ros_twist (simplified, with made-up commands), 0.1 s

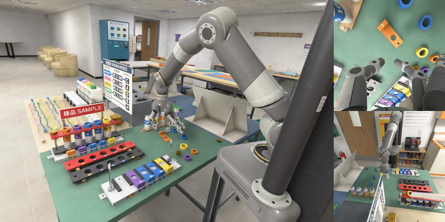R 539 243 893, -3 -3 -100, -62 -78 4, 25, tips 0 -25 176, 30 125 157, 0 23 178, -30 125 157. Base. Camera -275 549 1347, 86 -35 -37, -35 -94 8

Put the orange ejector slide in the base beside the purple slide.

twist: {linear: {x: 0.134, y: -0.071, z: -0.014}, angular: {x: 0.01, y: 0.02, z: -1.26}}
gripper: {position: 0.025}
thumb: {thumb_x: 0.000, thumb_y: 0.000, thumb_z: 0.000}
index: {index_x: 0.000, index_y: 0.000, index_z: 0.000}
middle: {middle_x: 0.000, middle_y: 0.000, middle_z: 0.000}
ring: {ring_x: 0.000, ring_y: 0.000, ring_z: 0.000}
cmd_vel: {linear: {x: 0.000, y: 0.000}, angular: {z: 0.00}}
